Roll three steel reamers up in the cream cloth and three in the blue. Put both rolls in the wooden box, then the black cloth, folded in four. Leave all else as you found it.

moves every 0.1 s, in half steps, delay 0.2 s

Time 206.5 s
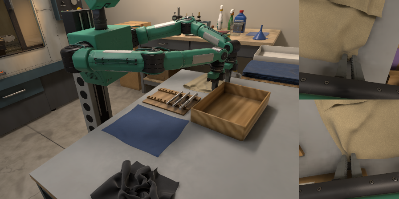C529 R584629497500600500568500573009e500567456 L613631528501600500568499573010e561552603

R500504502 L495506497
L495504497
hold
hold
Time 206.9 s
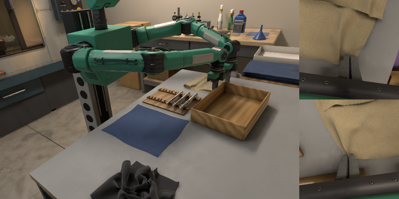C529 R584629497501600500568500573003e500567456 L612631527500600500568500573002e562552602

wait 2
R496502501 L498500500
R496496501 L499496502
R494486501 L497486503
R495476503500498502500 L497474505498500499500
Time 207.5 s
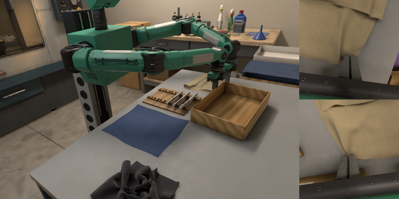C529 R584629497501600500568500573003e500566456 L612631527500600500568500573002e562552603

R493464504 L496464507
R491460506 L494460508
R487458507 L490456509
R485460508 L488456509
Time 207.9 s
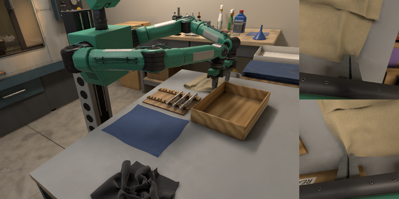C529 R583623498500600500567500574003e500563456 L611625529500600499568500573002e561550606

R484458510 L484458512e495480512
R482458512 L483458514e495480512
R481460515 L481460515e494484516
R479462515 L479462517e494486518
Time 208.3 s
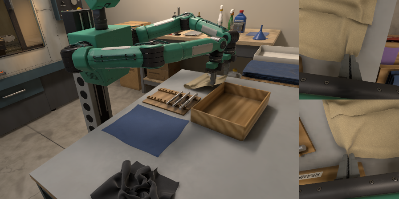C529 R581614501500600500567500574003e499558454 L609616531500600499568500573002e559545610

R477464518 L477464518
R476464520 L477464518
R476466518 L478464520
R476466518 L476466520
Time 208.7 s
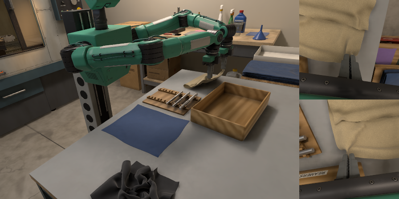C529 R576606505500600500567500574003e498554453 L604607536500600499568500573002e557542616

R476468518 L476470520
R476470520 L474472519
R474476521 L472474521
R473478523 L472476521e491492521
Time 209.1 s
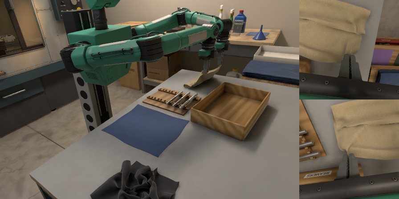C529 R572600509500600500567500574003e497550452 L600602540500600499568500574002e555540622

R473478523 L473480523e489492523
R473480523 L473482523e489494523
R472482521 L471482523
R472482521 L473482523
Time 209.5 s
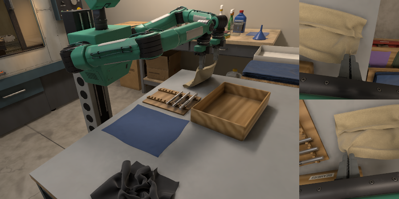C529 R566596515500600500567500574003e496547451 L594597545500600499568500574002e552538628

R473482523 L473482523
R473482523 L473482523
R472484521 L474484521
R474486521 L474488519
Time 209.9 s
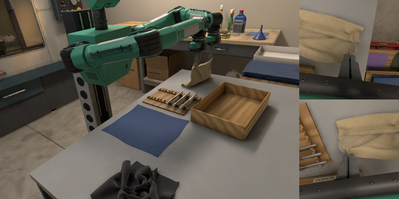C529 R560592519500600500567500574003e496545452 L589594550500600499568500574002e549538635

R476490518 L476490518
R476492520 L476490520
R476492518 L476492520
R476492518 L476494518e490498517
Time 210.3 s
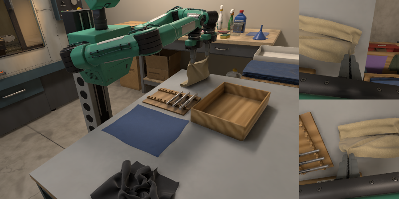C529 R556591524500600500567500574003e496543452 L584592555500600499568500573002e546538640

R477494518 L479494515
R481494515 L481492515
R486494510 L486496511
R491496506 L491496506
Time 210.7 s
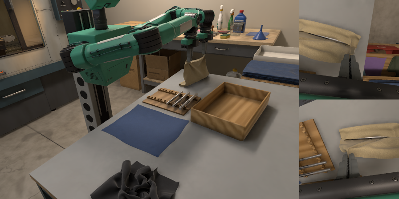C529 R552590527500600500567500574003e496542452 L580591558500600499568500573002e544538644

L494496501
R496498499
hold
hold
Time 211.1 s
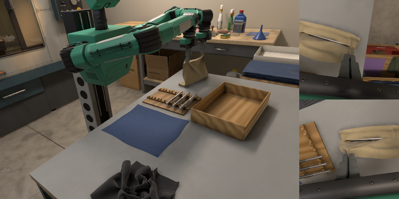C529 R551590528499600500567501574003e496542453 L579591559500600499568500573002e543539645

hold
hold
hold
hold
